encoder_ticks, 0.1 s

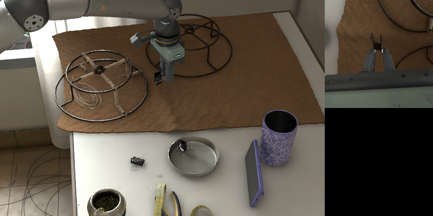R joints -12 54 13 61 -11 66 3, 677 209 108, 0 0 -100, -36 93 0, 15. Torso joints 446. Camera 542 -939 1090, 7 72 -69, 99 -11 -1
1913,2660,2192,2742,1921,2804,2079,15,446

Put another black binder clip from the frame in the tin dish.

1963,2664,2194,2734,1920,2807,2012,0,446
